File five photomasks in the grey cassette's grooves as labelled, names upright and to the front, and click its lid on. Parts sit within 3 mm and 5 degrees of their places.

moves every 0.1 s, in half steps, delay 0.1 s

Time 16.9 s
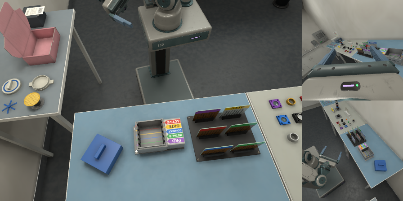C562 R486601392581507442444533424110e489538465

hold
R506506494501502502500
R516514484503504505500
R534528465508508509500
R551544447512514514500
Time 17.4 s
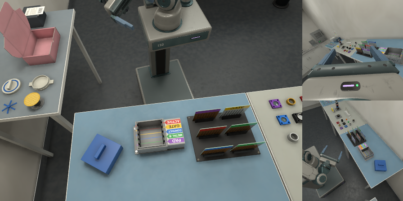C562 R488603390580509441441533426110e490538464

R563554436515518519500
R567558431516518521500
R569558430516518521500
R566560430515520519500
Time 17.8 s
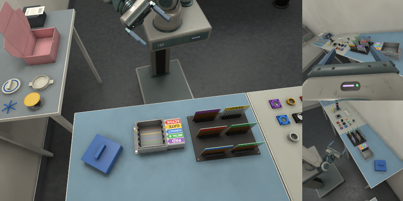C562 R501614376570526434429532437110e501536459

R566560430514522522500
R566560430514520522500
R564558431516520521500
R563556429515522519500e432508488
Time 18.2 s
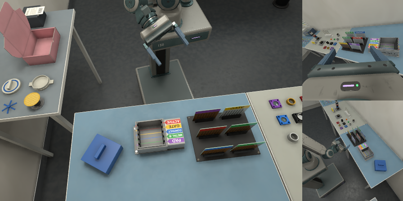C562 R515627361556542429417526451110e507536456

R558550440512520518500e411514475
R548542453512514514500e435516459
R541538463511510512500e477512448
R539534465509510511500e505510446
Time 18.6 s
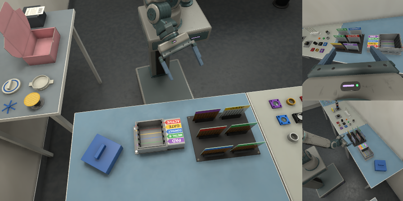C562 R526637350541554427409520463110e493538450

R530528473508508509500e516506456
R522520478504506507500e517504467
R516516484503506505500
R516514484503506505500
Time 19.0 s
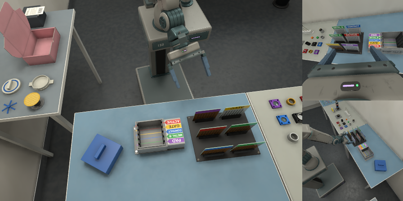C562 R532642344534560427406516469110e494539441

R518514483503506505500
R518516483506504506500
R516518484506504506500
R515516483503506505500
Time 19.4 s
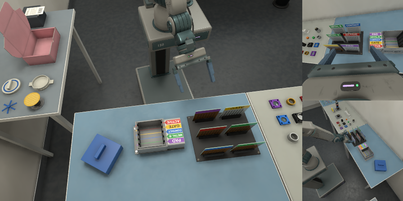C562 R535645341529563428405513473110e499540436

R518514483502506506500
R518514483503504505500
R516516484503504505500
R513516484503506505500
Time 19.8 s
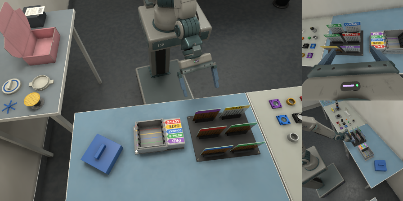C562 R539649337524566429403511477110e510541432

R519514485503506508500
R516514484504506507500
R518520481504506507500
R524532472506508508500
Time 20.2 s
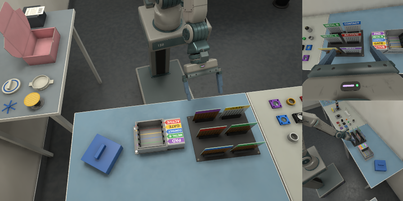C562 R542652334518569430402507481110e522542429

R534540465505510511500
R531540470505510511500
R521534481504506507500
R508522490e541522490
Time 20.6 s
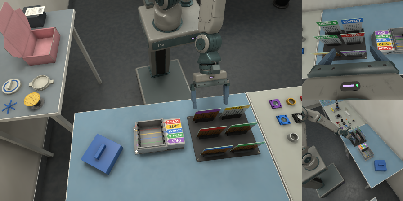C562 R548659328510572432401502487110e540549424

R502510496500502500500e525512498
hold
hold
hold
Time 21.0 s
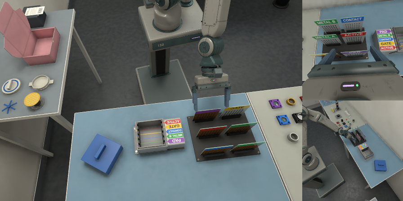C562 R549662327509573432401501489110e545552422

hold
R493510497
R488520493498500501500
R490530492e528522481
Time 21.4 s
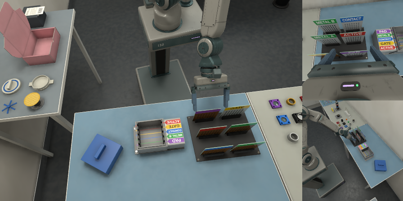C562 R548663326508573432401501489110e545552422

R498534497e537528483
R502534499e536528486
R500528500e528524488
R500516500
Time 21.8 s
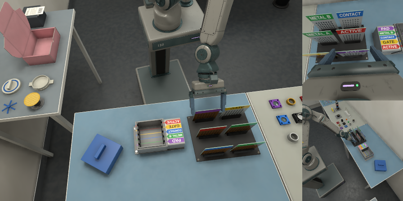C562 R548670326508573432401501489110e552557418

hold
hold
R498500501500500500478
hold
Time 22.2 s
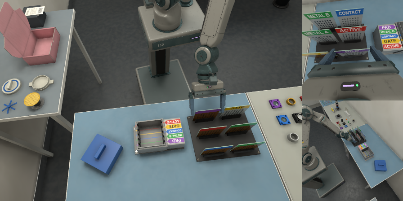C562 R548672326508573432401501489110e554559417

hold
hold
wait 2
R500482500
R502460499e489478524
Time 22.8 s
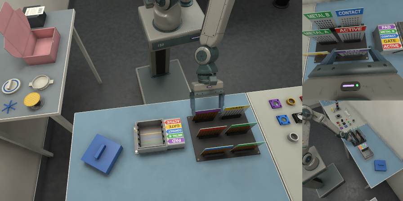C562 R547672326508573432401501489101e554559417

R500428500e476462543
R496408498e448448549
R479408490
R461420481
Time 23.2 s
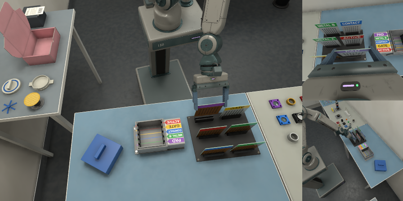C562 R547656325508573432401501489101e548551425

R447444470
R436468465
R432486463
R429494461
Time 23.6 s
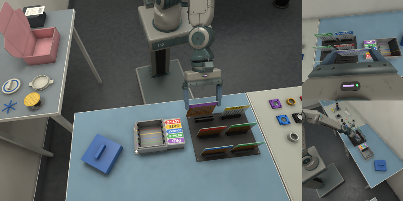C562 R537646320508573432401500488101e528545425

R426498460
R420500459
R417502459
R415500458
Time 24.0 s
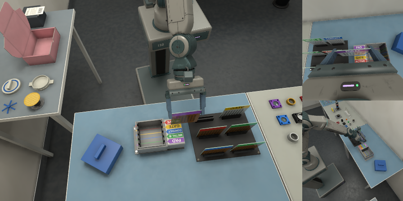C562 R520646311508573432401500488101e509547419

R410500454
R405500450
R406508452
R416518457
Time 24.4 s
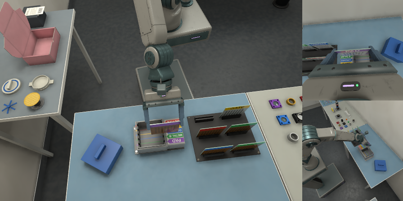C562 R501646301508573432401500488101e485554413

R444528470
R471534486
R492524496
R500510500
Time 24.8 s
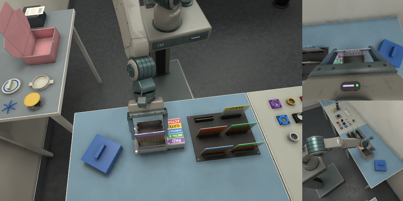C562 R491652296508572432401500488101e473562409

hold
hold
hold
R502510499
R503518501
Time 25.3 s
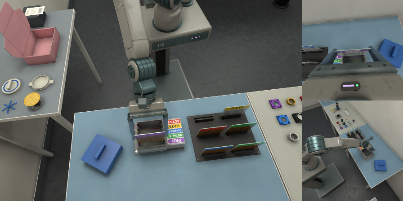C562 R491652295508572432401500488101e473563409

R503526501
R500528500
R500538500
R500546500501500502500
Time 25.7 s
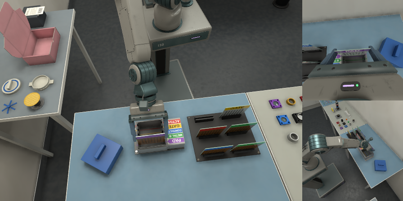C562 R491657295508572432401500488101e476563406

R503552501
R501552502
R500542500e548510471
R503526501e527510482
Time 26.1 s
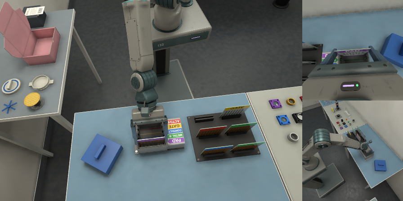C562 R491668295508573432401500489101e486565399

R500514500e513506491
Re505502497
Re503500498
Re500500500
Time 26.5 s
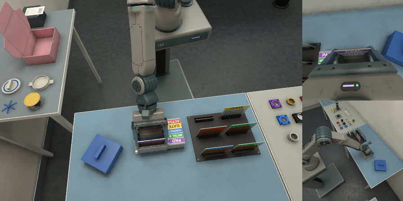C562 R491671295508573432401500489101e490566397

Re499502498
Re499502498
Re499502498
Re499502498
R500504500500500500510e499502498
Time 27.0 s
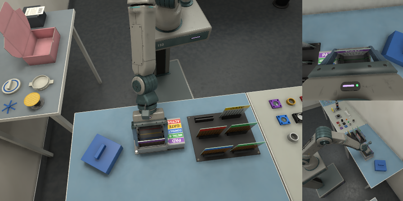C562 R491671295508573432401500489101e490566397

Re499502498
hold
hold
hold
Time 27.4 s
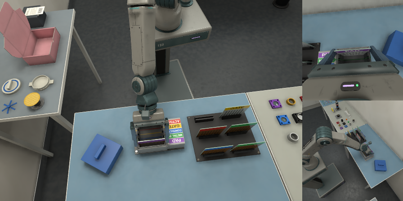C562 R491672295508573432401500489110e490566397

hold
hold
hold
R500484500
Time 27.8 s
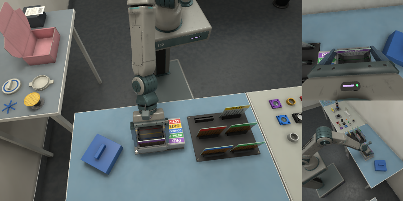C562 R491672295508573432401500489110e490566397

R503468501
R514450500
R535442498
R563450497498500501500
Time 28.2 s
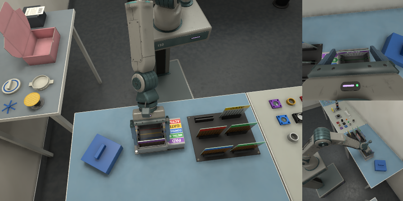C562 R492666295508573432401500489110e486564400

R598464495497498499500
R606480497497500499500
R602490495
R602494495497500499500
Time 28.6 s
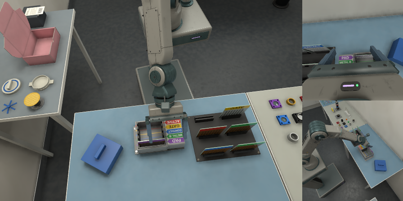C562 R509658295508572431401500488110e500559402

R605496495
R605498495497500499500
R603500496
R605500495497500499500
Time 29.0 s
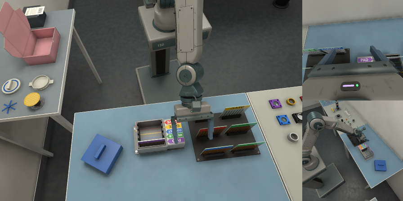C562 R531657294508571430401500488110e521559401

R605498495
R605500495497500499500
R605500495
R602502495497500499500
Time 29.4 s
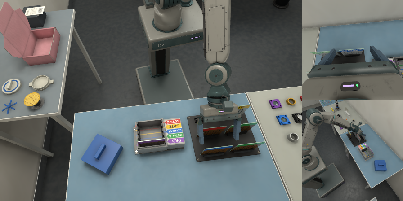C562 R550657293509570429401501488110e538562403

R595502495
R590508498497500499500
R582514496
R561520498498500501500
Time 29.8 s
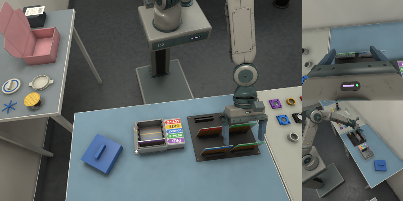C562 R573658292509569428401501489110e550567404

R535520498
R513512498
hold
hold
